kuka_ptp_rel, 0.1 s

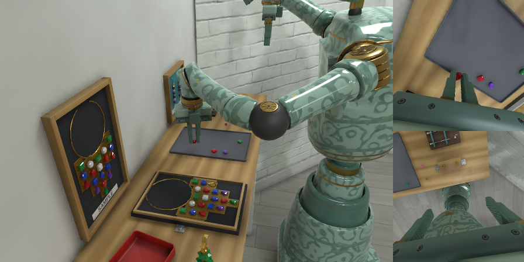R joints 126 31 -79 117 -101 126 -134, 334 -100 300, 0 0 -100, 0 -100 0, 110. L joints 78 44 -67 89 118 -122 15, 533 271 55, -1 1 -100, -93 -36 0, 12. Torso joints 322. Base. Camera 301 1080 558, 23 -84 -49, -97 -25 -4

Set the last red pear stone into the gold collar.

R: PTP_REL {A1 -0.01, A2 0.04, A3 -0.03, A4 -0.03, A5 -0.02, A6 0.00, A7 -0.07}
L: PTP_REL {A1 -1.86, A2 2.88, A3 2.22, A4 1.82, A5 0.70, A6 -0.84, A7 -10.62}
L: GRIP(7.0)
